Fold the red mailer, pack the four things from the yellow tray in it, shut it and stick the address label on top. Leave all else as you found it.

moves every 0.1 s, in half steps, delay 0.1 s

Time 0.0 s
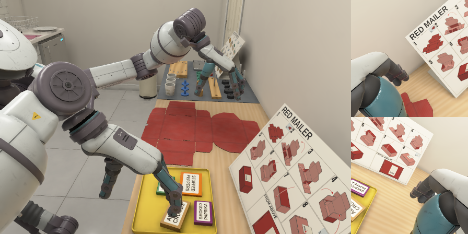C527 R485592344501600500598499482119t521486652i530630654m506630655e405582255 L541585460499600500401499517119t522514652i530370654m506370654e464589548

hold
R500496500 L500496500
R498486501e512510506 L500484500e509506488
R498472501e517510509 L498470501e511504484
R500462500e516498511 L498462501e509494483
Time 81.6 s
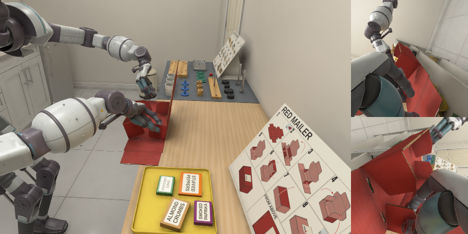C527 R485630477575566500499501600000t522548653i531567654m505564654e376597363 L470635572555575463532522592031t522468654i530417654m506416655e358580672

L463518511485500474500
L476516508489498483500
L485514504493498488500
L487514503494498489500
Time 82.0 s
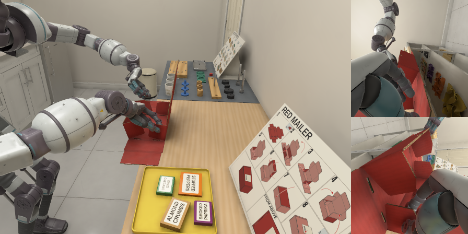C527 R485630477575566500499501600000t522549653i531567654m505564654e376597363 L462637573568559456536526590031t522468654i530417654m506416655e345579676

L485514504494498489500
L485512504494498489500
L487510503494498489500
L487512503494498489500
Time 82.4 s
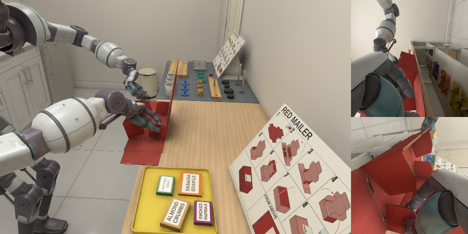C527 R485630477575566500499501600000t522549653i531567654m505564654e376597363 L459639574573551455536526589031t522468654i530417654m506416655e341580677

L487512503494498489500e470528498
L487514503494498489500e462544494
L482520503493496488500e454554490
L482522503493496485500e448564485
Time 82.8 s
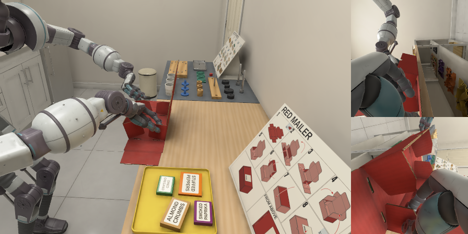C527 R485630477575566500499501600000t522549653i531567654m505564654e376597363 L456641574578543454538527589031t522468654i530417654m506416655e335586676

L481524505493496485500e442576477
L481522505493496485500e437586467
L482526506493496485500e434594457
L492554506494496489500e442612441
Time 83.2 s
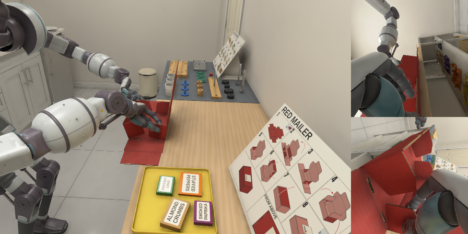C527 R485630477575566500499501600000t522549653i531567654m505564654e376597363 L451645575583532454538527588031t522468654i530417654m506416655e322601671

L501580502495496494500e458620426
L504564499498498497500e477582444
L504524499e493528478
hold
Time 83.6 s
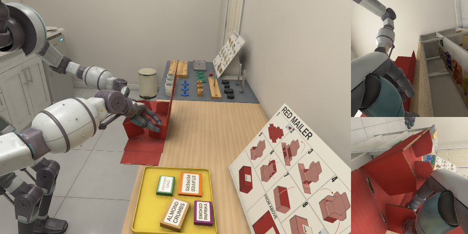C527 R485630477575566500499502600000t522549653i531567654m505564654e376597363 L450658576586525455538528588031t522468654i530417654m506416655e313623658

Rt504524490i498484493
hold
hold
hold
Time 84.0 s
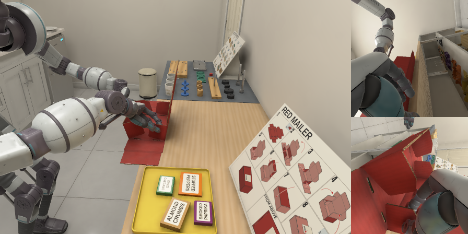C527 R485630477575566500499502600000t522549653i530567654m505564654e376597363 L450658576586525455538528588031t522468654i530417654m506416655e313623658

L500500500
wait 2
L536500498e524528482
L570500496e548556458
L582500495500502500500e560564447
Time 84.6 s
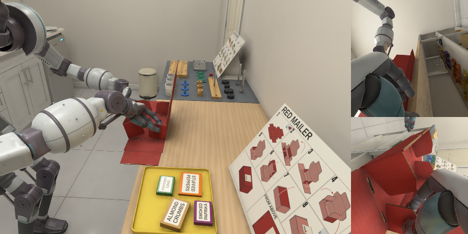C527 R484630477575566500499502600000t522549653i530567654m505564654e376597363 L455658575586525455538528588031t522468654i530417654m506416655e315625657

L576496494e557556446
L552476495e538542458
L529450498e521514484
L510434497
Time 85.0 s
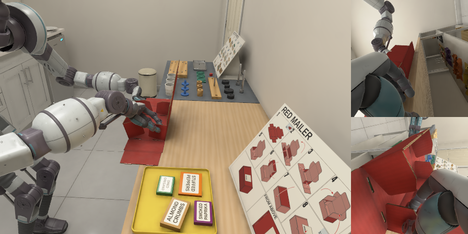C527 R485630477575566500499502600000t522549653i530567654m505564654e376597363 L469654574585525454540528588031t522468654i530417654m506416655e326638646

L507424492501500502500t495499499
L512414486504502505500m499500500e528456539
L519408478506502508500t482493499e546438550
L520430467510504520500t491500500
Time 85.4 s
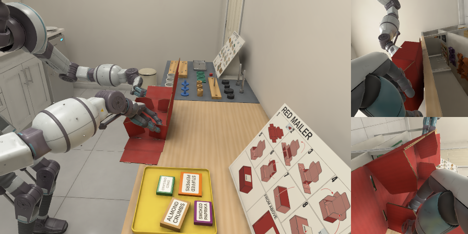C527 R485630477575566500499502600000t522548653i530568654m505564654e376597363 L471638572584529454538528588030t524467653i530417654m506417655e330632650

L518436461512502529500t498500500
L510440457514498532500
L501446452514496532500e564414537
L495450448514494532500t501501500m500499500e561446514
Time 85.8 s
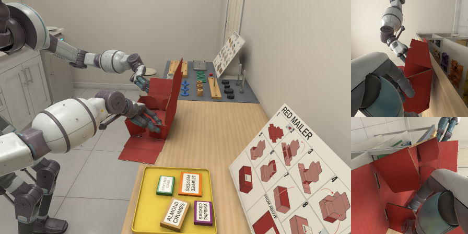C527 R485630477575566500499501600000t522548653i530568654m505563653e376597363 L474626564576550458532527591030t520467653i530417654m505417655e344613662

L493458445516492533500e564476494
L495466444517490532500e572480485
L496474442519488531500e579480478
L498478441520488530500m501499500
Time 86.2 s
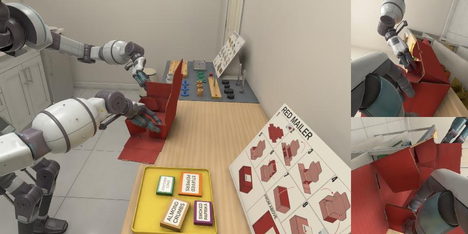C527 R485631478575566500499502600000t522549653i530567654m505564654e376597363 L472618553564571471520521596031t521468653i530417654m505417654e358605662

L497482444519490528500
L500488467512494519500
L500496490
hold
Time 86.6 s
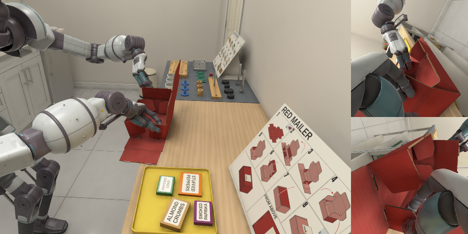C527 R485631477575566500499502600000t521549653i530567654m505565654e376597363 L471615544553583484511512599031t521468653i530417654m506417654e374603656

L500500500500500500500
Lm499499500
hold
hold
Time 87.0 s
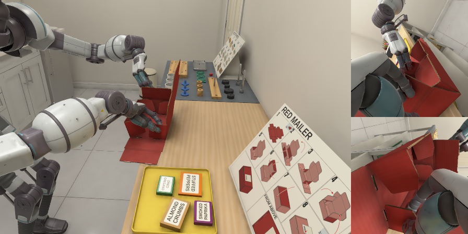C527 R485631478575566500499502600000t521549653i530567654m505565654e376597363 L471615544553583484511513599031t521468653i530417654m506417654e374603656

hold
L509504488510500513500
L518506474518502527500m500499501
L524506466520504533500
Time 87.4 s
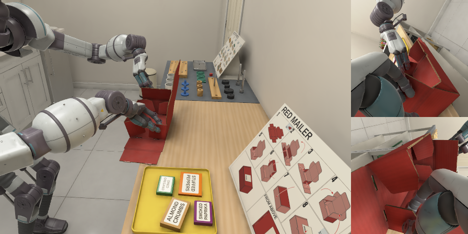C527 R485630478575566500499502600000t521549653i530567654m505565654e376597363 L472616543548587487510509599031t521468653i530417654m506417654e377603654

L523510467520504533500
L520520470514502532500
L521530474508500534500
L521542481506500531500i500496501
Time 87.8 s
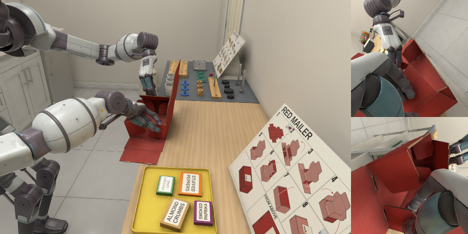C527 R485630478575566500499502600000t521549653i530567654m505565654e376597363 L475619537525597496512501599029t521468653i530421653m506416655e394601641

L520552490504500525500i500494502
L518560494502498516500i500493502m500500499
L518570497503498508500i500491503
L517588499505498504500i500488504
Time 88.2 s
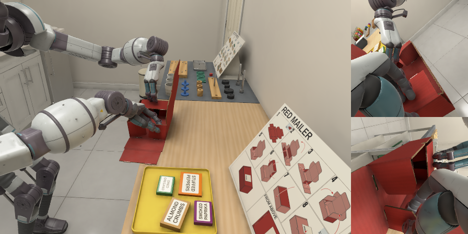C527 R484630477575566500499502600000t521549653i530567654m505565654e376597363 L477624534509600496512503599027t521468653i530425651m506416654e401603633

L520606503i500484506m500500501
R513510500500500503500 L514510502500500503500t500501500i499478508m500496502
R514510502 L514510505i499474509
Li499479504
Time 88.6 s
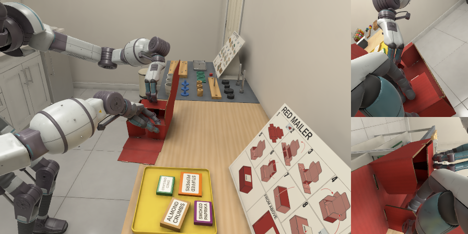C527 R484630478575566500498501600000t521549653i530567654m505565654e376598363 L477623533505600493512506599033t521468653i530415656m506416654e402604631

hold
Li500497500
Li501509498
Rm501493497 Li501512498
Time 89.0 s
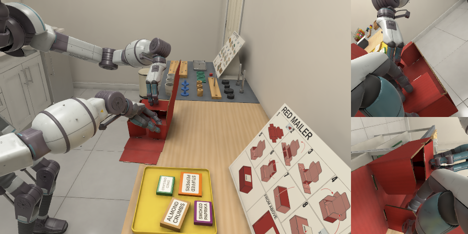C527 R485630477575566500498501600000t522549653i530567654m505565654e376597363 L478625533507600494512505599039t521469653i529403657m505416654e402604631

Li500511498
Li500510499
Rt502513495i499491497m501496498 Li500511498
Rt500501500i500499500m500499500 Lt500501500i500507499m500501501
